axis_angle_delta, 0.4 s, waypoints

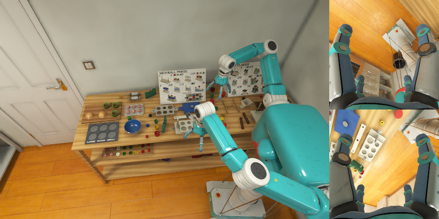R 314 -406 412, 4 2 -100, 7 100 3, 126, tips 0 -73 123, 72 0 123, 0 72 123, -72 0 123. L 468 -52 418, 0 0 -100, 0 -100 0, 126, tips 0 73 123, 73 0 123, 0 -73 123, -73 0 123. Base. Camera 598 436 1211, 5 -65 -76, -100 -4 -4

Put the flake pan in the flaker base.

right position: 1.9 -4.5 -5.0; rotation: 0.37 -0.18 -0.91 5.8; index: 0.0 0.0 0.0
left position: 0.1 0.0 0.0; rotation: 0.86 -0.28 -0.42 0.1
base: 0.0 0.0 0.0
